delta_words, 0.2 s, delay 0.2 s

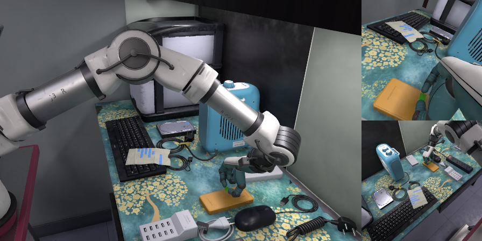R 136 531 649, -20 98 -7, -36 -1 93, 8, tips 17 30 107, 18 62 108, 6 43 73, -10 40 64. Camera 567, 0 43 90, 100 -1 0

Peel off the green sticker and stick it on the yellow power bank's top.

R left 3 down 21 near 2 tipaway 0 close 1t500500500i500499499m500500500r500500501
